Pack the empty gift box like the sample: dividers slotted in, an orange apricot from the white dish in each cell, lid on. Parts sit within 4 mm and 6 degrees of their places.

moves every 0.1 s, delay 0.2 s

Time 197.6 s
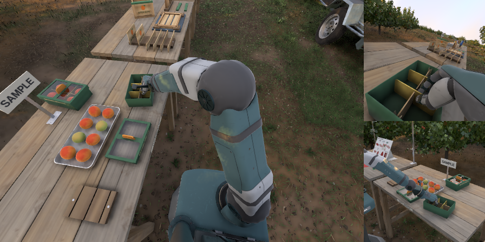C557 R448635386454589504489490599000t515537624i521553625m503551626e521544296

R501474500t500488500i500513501m500516500
R501470500t500492500m501512500
R500473500
R500484500i500502500
hold
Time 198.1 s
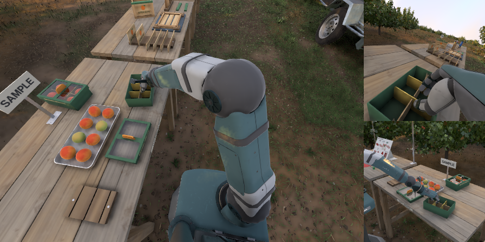C557 R449625386454589504489490599026t515526624i521566625m504567626e523541292

R500500500
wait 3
Rt500499501i500502501m500500499
Rt500491502i499511502m500492494
Rt500478502i497524502m501478476
Rt500472500i495528499m501478462
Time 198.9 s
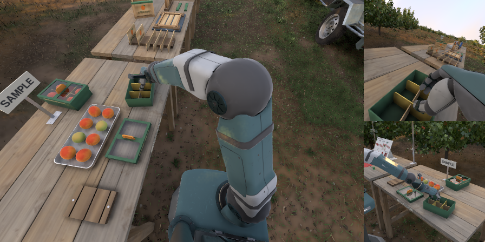C557 R448623386454589504489490599029t515524625i521569626m504567625e524540292

Rt500472497i495526496m502489462
Ri497515496m501497474
hold
Rm500499495
hold
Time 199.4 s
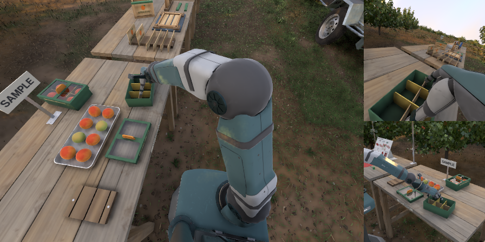C557 R448623386454589504489490599070t515490624i515605624m506544578e524540292

R498499499500499499500t500511501i500488502
R492499494500496497500t500516501i500483501
R484499488501492495500t500514501i500485501
R474499481502487492500t500502500i500499500
R467499475503483489500t500507500i500495500m500500499
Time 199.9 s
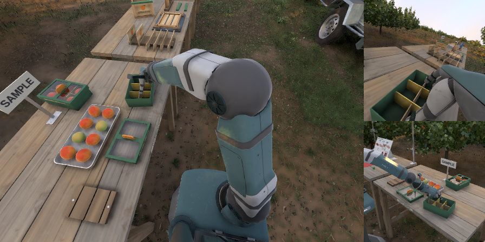C557 R446623384457590502484490598052t515501624i515591625m506544575e523540291

R462498471503481488500t500502500i500501500
R461498469503480488500t500506500i500495500
R460499469504479488500t500510500i500490500m500500497
R460499468504479489500t500502500i500498500m500500501
R460499468504479489500t500507500i500494500m500500499
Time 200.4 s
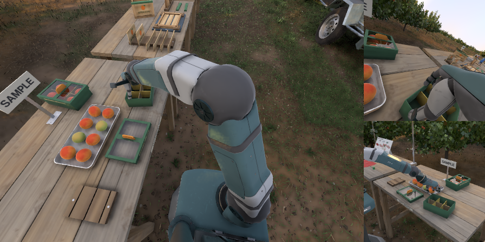C557 R429622371476597496452492587043t515507625i515587626m506544574e515543290

R461500469504479489500t500496500i500504500m500500502
R463506470504481490500
R468511474503483492500
R480516483502489495500
R491518492
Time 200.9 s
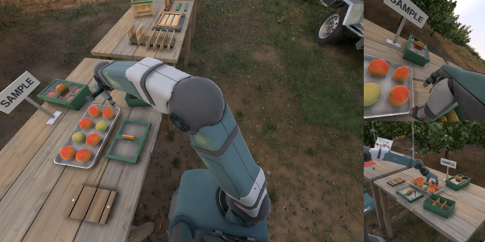C557 R411624356497600499423499564040t515509625i515585626m506544574e504549289

R497512497
R499504498
hold
hold
R500507500t500504500i500496500
